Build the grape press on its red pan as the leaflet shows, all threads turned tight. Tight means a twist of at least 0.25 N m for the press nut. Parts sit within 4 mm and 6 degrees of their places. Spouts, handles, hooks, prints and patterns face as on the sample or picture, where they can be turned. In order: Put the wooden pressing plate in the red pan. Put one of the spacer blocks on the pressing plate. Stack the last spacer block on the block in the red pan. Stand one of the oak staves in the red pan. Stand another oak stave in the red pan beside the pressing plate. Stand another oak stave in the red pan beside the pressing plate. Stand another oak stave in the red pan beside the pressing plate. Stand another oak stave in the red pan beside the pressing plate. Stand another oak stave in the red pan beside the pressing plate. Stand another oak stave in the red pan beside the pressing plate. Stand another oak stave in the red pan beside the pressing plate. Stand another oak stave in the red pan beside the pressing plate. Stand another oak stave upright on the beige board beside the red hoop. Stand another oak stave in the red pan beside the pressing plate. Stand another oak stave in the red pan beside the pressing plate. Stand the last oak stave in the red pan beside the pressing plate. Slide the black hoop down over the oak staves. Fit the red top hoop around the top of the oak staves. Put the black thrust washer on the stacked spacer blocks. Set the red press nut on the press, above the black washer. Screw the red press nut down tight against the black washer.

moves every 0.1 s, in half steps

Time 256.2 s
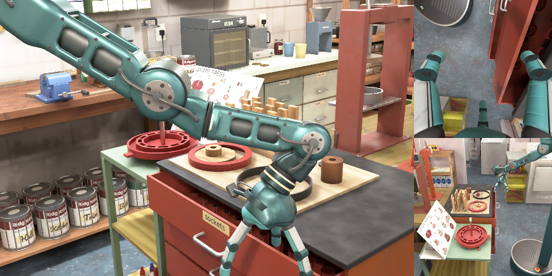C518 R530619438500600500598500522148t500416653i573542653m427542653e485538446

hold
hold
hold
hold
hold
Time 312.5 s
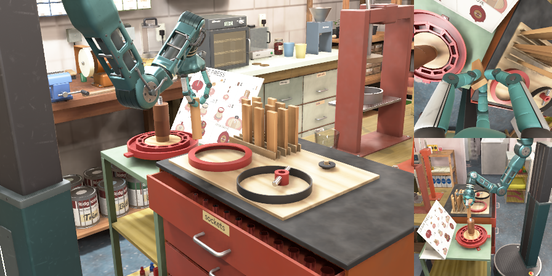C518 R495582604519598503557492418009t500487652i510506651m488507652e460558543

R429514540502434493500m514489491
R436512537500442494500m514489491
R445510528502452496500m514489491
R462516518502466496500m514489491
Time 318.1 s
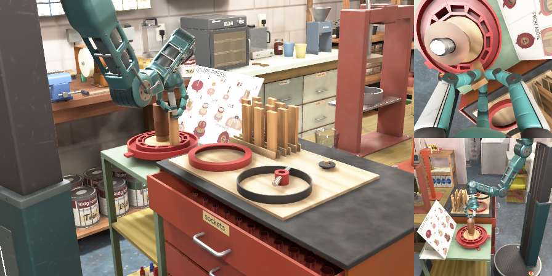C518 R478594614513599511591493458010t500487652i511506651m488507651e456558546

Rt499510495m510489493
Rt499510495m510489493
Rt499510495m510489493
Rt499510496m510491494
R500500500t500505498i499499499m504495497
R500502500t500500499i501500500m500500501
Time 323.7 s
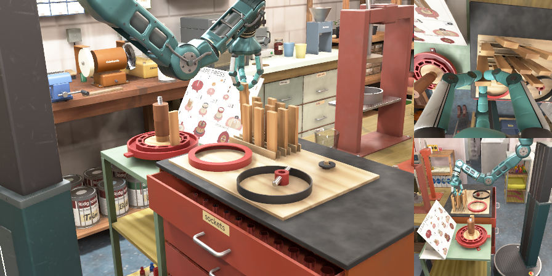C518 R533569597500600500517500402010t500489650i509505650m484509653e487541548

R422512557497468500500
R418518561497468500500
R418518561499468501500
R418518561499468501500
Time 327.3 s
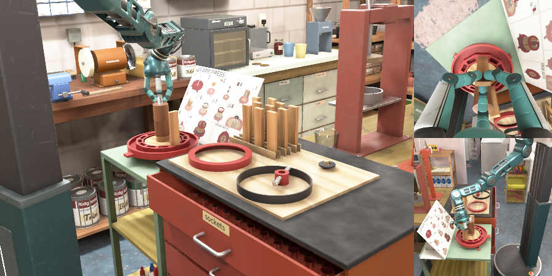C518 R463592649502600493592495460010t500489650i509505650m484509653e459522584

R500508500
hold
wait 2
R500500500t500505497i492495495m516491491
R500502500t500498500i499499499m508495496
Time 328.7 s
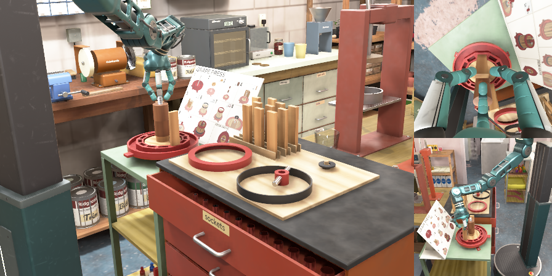C518 R464586649502600494590495457030t500477653i521512653m480512653e459526581

R551452446503528500500
R570472428503530500500
R579486420500530500500
R580486422500530500500
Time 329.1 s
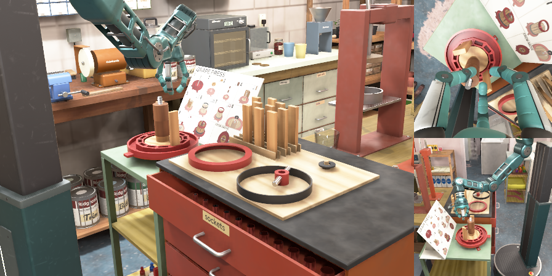C518 R478578635501600496579496439030t500477653i520512653m480512653e464539570

R579486423501530499500
R577486424501530499500
R577486424500530500500
R577486424500528500500
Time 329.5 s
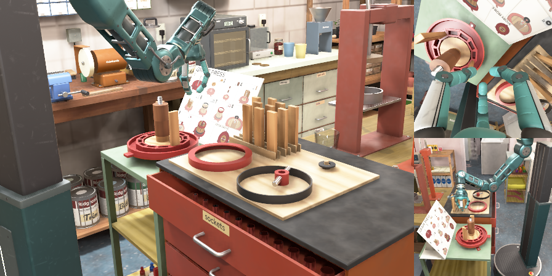C518 R494575619501600497563497423030t500477653i520512653m480512653e470545558

R579484423501528499500
R579484423501530499500
R579484423500530500500
R576486423500530500500
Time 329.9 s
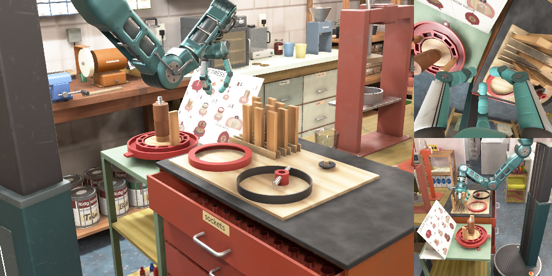C518 R511572602500600498545499411030t500477653i520512653m480512653e477548549

R577486424500530500500
R577486424500530500500
R574492427501530499500
R567500434501528499500
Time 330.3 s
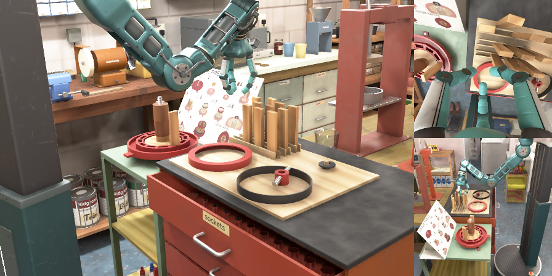C518 R528569586500600500524500403030t500477653i520512653m480512653e484547540

R545518454500524500500
R521530478500518500500
R506524495
hold
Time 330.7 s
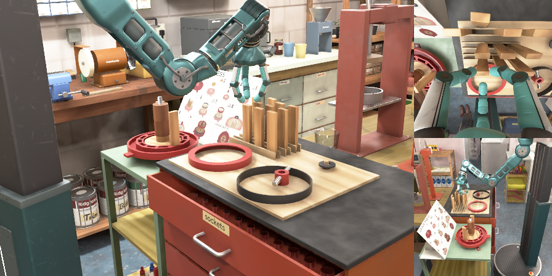C518 R534574579499600500511500401030t500477653i520512653m480512653e485548536

hold
hold
R500514500
R499528501
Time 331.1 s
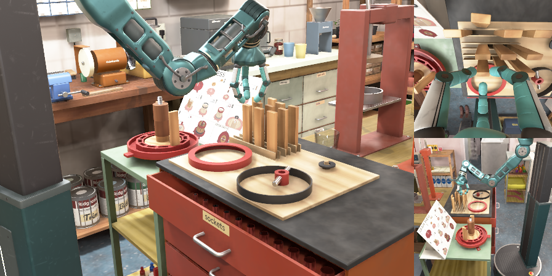C518 R534575579500600500511500401030t500477653i520512653m480512653e484549536

R499536501
R499534501
R499520499
R500506500
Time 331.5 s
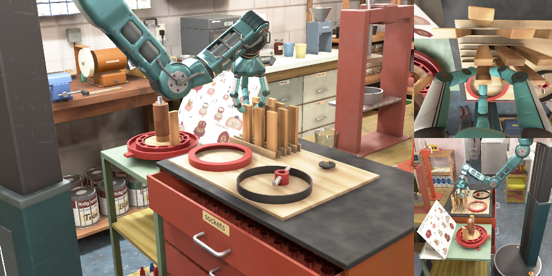C518 R534581580500600500511500401030t500477653i520512653m480512653e482551535

R500500500501502499500
R500500500
hold
Rt500503500i497498500m503498500
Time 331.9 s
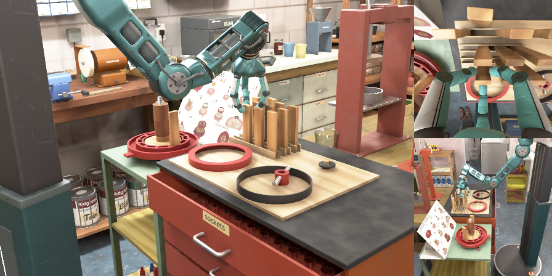C518 R534581580500600500510500400030t500477653i520512653m480512653e482551535

Rt500505500i495497500m505497500
Rt500505500i495497500
Rt500505500i494497500m505497500
Rt500505500i494497500m505497500
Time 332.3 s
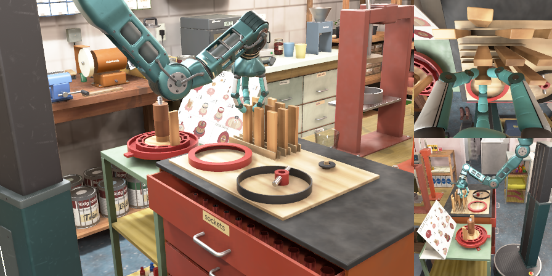C518 R534581580500600500510500401019t500482653i515509653m484509653e482551535

Rt500501500i498499499m502499499
Rt500505497i493496495m508496495
Rt500509495i487493492m514492492
R500498500t500512493i484491490m518490489
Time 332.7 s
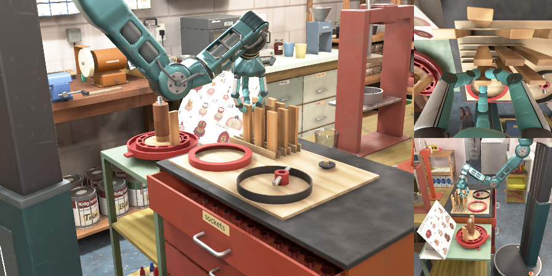C518 R534581580500600500510500401013t500486651i511507651m485509653e482551535

R500484500
R500464500500498500500t500508496m518490490
R498442504500496500500
R491432514497492500500
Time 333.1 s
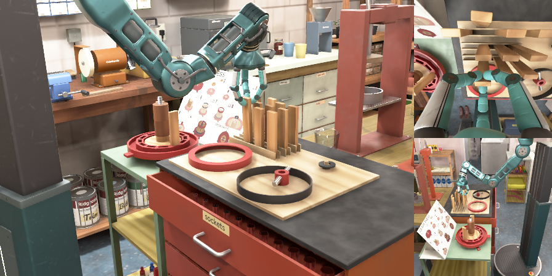C518 R534574580500600500511500401009t500490649i508505650m484509653e484549536

R467458538497488500500
R445494564499484501500
R431514576499484501500
R430518577499484501500
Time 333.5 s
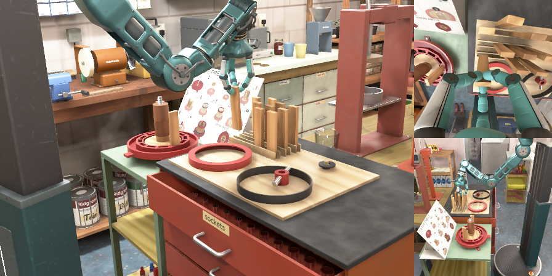C518 R524570591500600499522499402009t500490649i508505650m484509653e482547543

R431520576499484501500
R434518576499484501500
R434518576500484503500
R434518576501484501500
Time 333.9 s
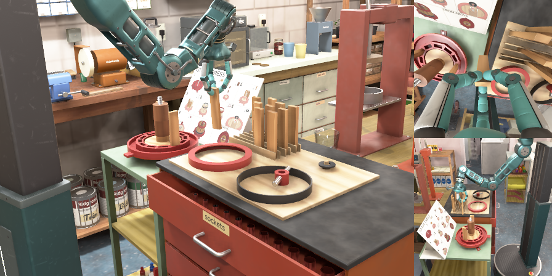C518 R509574608499600497534498406009t500490649i508505650m484509653e475547551

R434518576500484500500
R433518577500484500500
R431518576501484501500
R433518575500484503500
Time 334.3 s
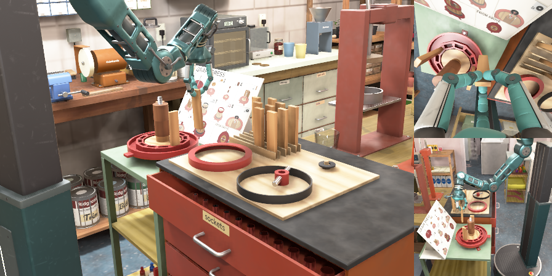C518 R494578624499600496545497411009t500490649i508505650m484509653e469545560

R434516576499484501500
R434516576500486500500
R436518572501486501500
R440518565501486501500
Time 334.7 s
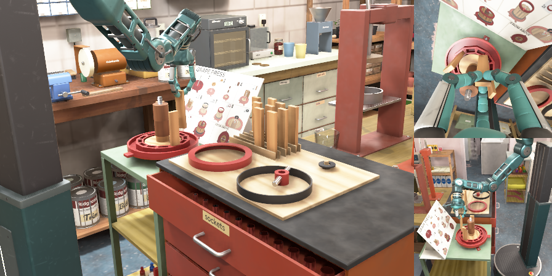C518 R482582639499600495553497415008t500490649i508505650m484509653e464538570

R457520547501490501500
R478520526501494501500
R492514510
hold
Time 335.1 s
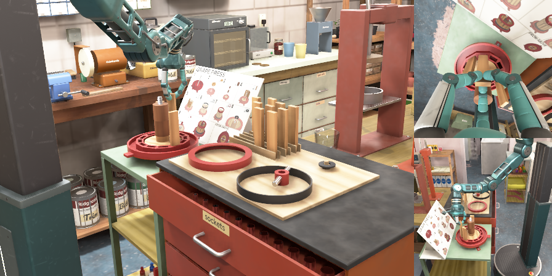C518 R474586648498600495559497419008t500490649i508505650m484509653e461534575

hold
hold
hold
hold
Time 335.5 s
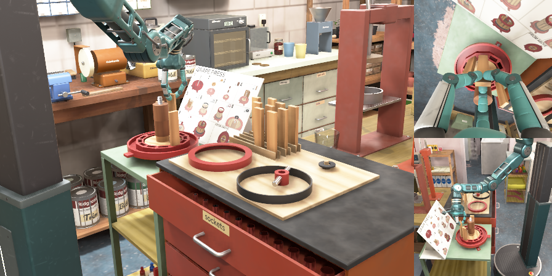C518 R474586647498600495559498419008t500490649i508505650m484509653e461534575

hold
R500502500
R500506500497498503500
R500508500496496501500
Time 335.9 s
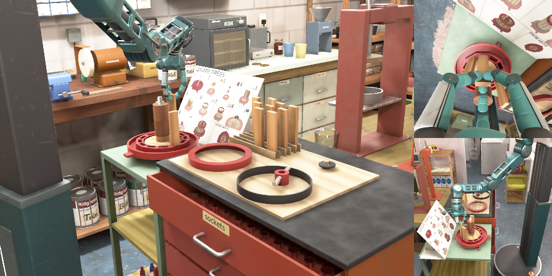C518 R474587647497600495559497419008t500490649i508505650m484509653e462534575

R501510501
R499510501
R500510500
R500510500
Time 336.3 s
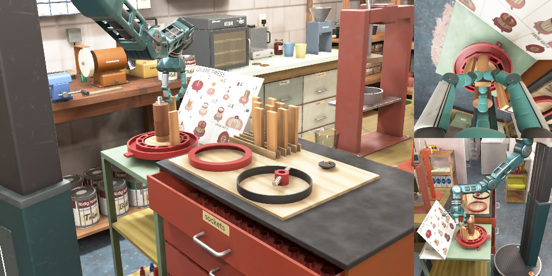C518 R474589648497600493560496420008t500490649i508505650m484509653e462533576

R500510500
R500510500
R500510500499500501500
R500510500
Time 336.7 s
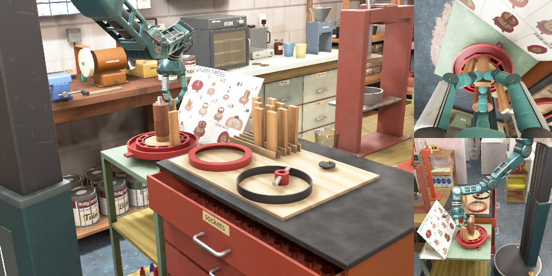C518 R474592648497600493560496420008t500490649i508505650m484509653e462532576

R500510500
hold
R500504500
R500500500
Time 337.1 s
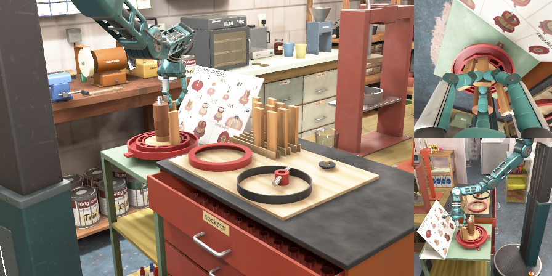C518 R474593648497600493560496420008t500490649i508505650m484509653e462532576

hold
hold
R500502500t500504498i491495495m517490491
Rt500498500i498499498m510494495
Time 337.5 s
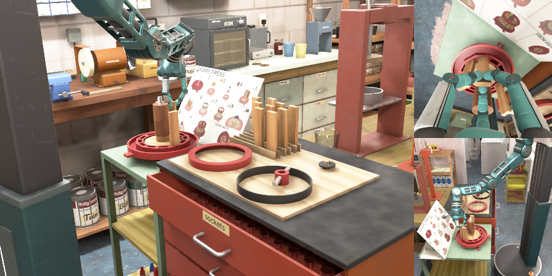C518 R474593648497600493560496420009t500490649i508505650m484509653e462532576

R500502500t500491503i507504502m501499499
Rt500489503i510506502m498501499
Rt500490503i510506503
R500498500i508505502
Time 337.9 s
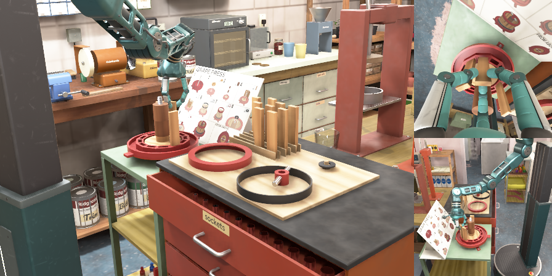C518 R474593648497600493560496420021t500481652i515509651m483510652e462532576

R501482499t500499500i502501501
R501462499
R501436499
R506418495501500499500t500501500
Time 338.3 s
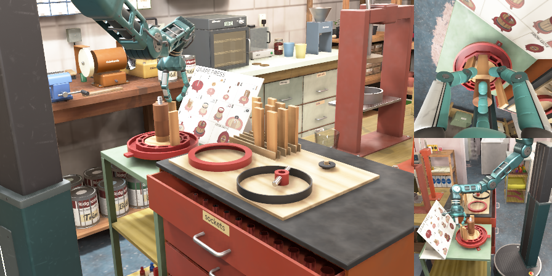C518 R474588648497600493560496420026t500478652i519511653m482511652e462532576

R532430479
R560456459503500500500
R580478446503500500500
R586492440
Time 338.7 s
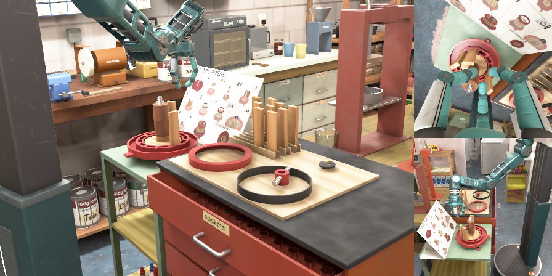C518 R485575640498600496560498420026t500479652i519511653m482511652e468534572

R586498440501500499500
R585498442
R586498443
R586498443501502499500
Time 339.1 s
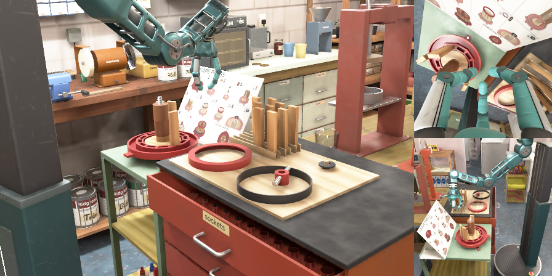C518 R504574627498600497560499420025t500479652i519511653m482511652e477535565

R585498442
R585498442501500499500
R586498443501500499500
R585498442501500499500
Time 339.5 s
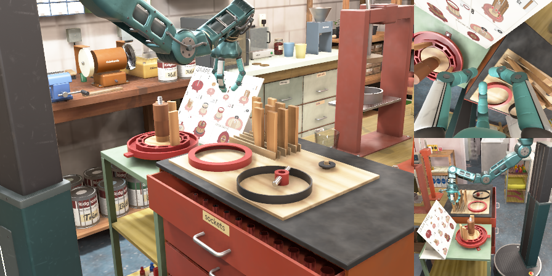C518 R520574617499600498560499420025t500479652i519511653m482511652e487533558

R582498444501500499500
R576496450
R559498460501500499500
R540500472
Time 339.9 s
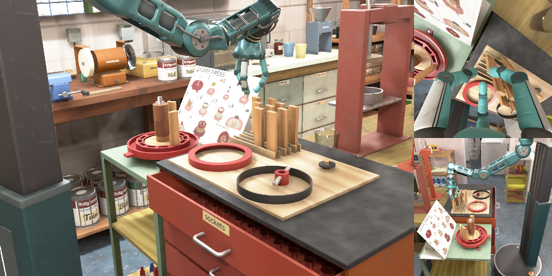C518 R538574604499600500559500420025t500479652i519511653m482511652e496528553

R519500488
hold
R499498501
hold
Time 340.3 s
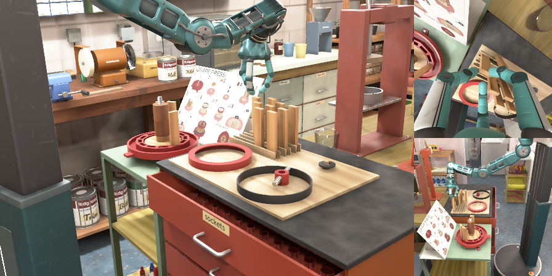C518 R541573603500600500560500420025t500479652i519511653m482511652e497527552

hold
hold
hold
hold
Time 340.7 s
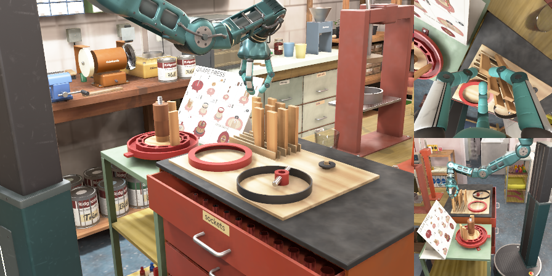C518 R541573603500600500560500420025t500479652i519511653m482511652e497527552

R500514500
R500530500
R500536500
R500532500
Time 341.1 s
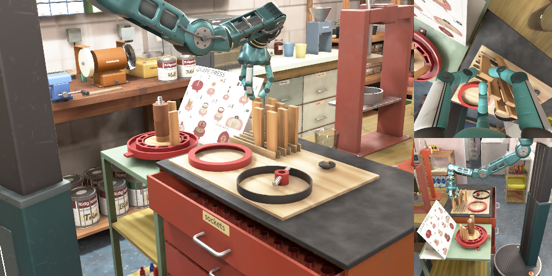C518 R541578603500600500560500420025t500479652i519511653m482511652e497527552

R500520500
R500508500
hold
hold
Rt500505500i495497500m504498500
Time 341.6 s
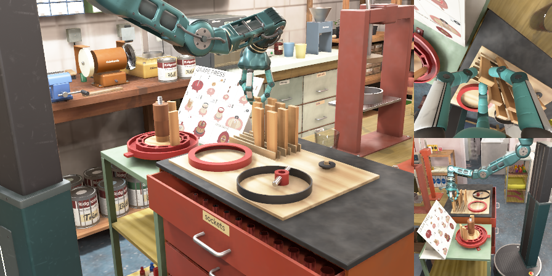C518 R541581603500600500560500420025t500479652i519511653m482511652e497528552

hold
Rt500505500i495497500m504498500
Rt500505500i495497499m504498500
Rt500505500i495497499m504498500
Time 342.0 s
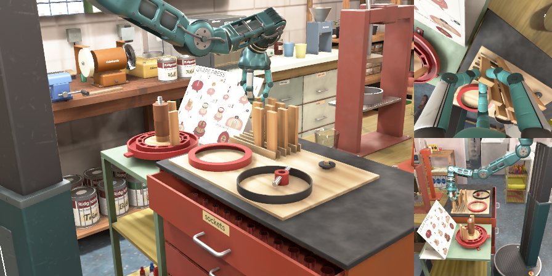C518 R541581603500600500560500420014t500485653i513508653m486508652e497528552

Rt500501500i499499500m502499500
Rt500504497i493496496m506496496
Rt500509495i487493492m512493492
Rt500512493i483490489m516491490
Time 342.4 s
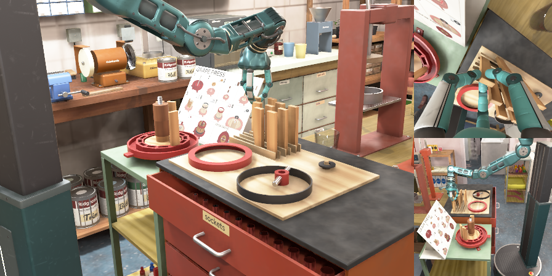C518 R541581603500600500560500420011t500487652i512507652m487508652e497528552

Ri484491490
R499490499
R497472500t500509495
R493452504501504499500
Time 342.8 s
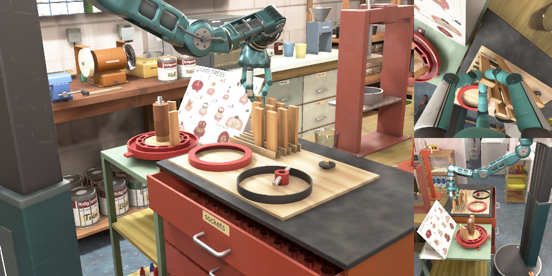C518 R541579603500600500560500420009t500489651i511507652m488507651e497528552

R484434509500512500500
R461448519500518500500
R430488536500522500500
R408520548499524501500
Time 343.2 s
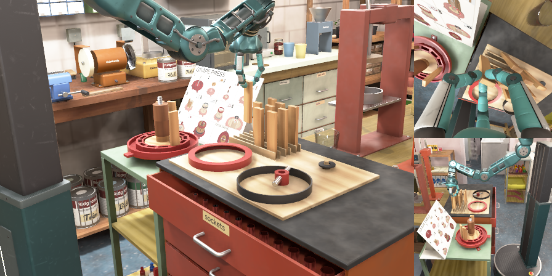C518 R532570607500600501550500413009t500489651i511507652m488507651e491533553

R401528552499524501500
R403528551500524500500
R404530549500524500500
R406528548500524500500
